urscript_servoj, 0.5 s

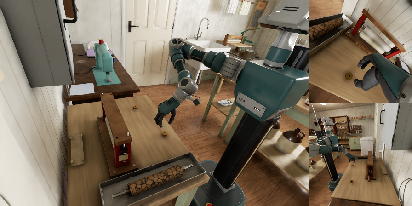R joints 101 66 -123 141 -144 68 -90, 409 -166 823, 0 0 -100, 100 0 0, 40, tips 15 19 125, 24 74 126, 6 74 125, -10 40 66, -22 39 59. Torso joints 600. Base. Camera 765 343 1339, -40 -74 -55, -90 42 10
servoj([1.7638, 1.1520, -2.1383, 2.4660, -2.5147, 1.1880, -1.5757])
rq_move(150)
set_thumb([0.015, 0.019, 0.125])
set_index([0.024, 0.074, 0.126])
set_middle([0.006, 0.074, 0.125])
set_ring([-0.010, 0.040, 0.066])
set_little([-0.022, 0.039, 0.059])
set_torso([0.600])
set_base([0.000, 0.000, 0.0000])

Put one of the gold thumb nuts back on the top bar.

servoj([1.6922, 1.1381, -2.1593, 2.4640, -2.6098, 1.1871, -1.5251])
rq_move(149)
set_middle([0.007, 0.074, 0.125])
set_ring([-0.010, 0.040, 0.067])
set_little([-0.021, 0.039, 0.059])
set_base([0.000, 0.000, 0.0003])
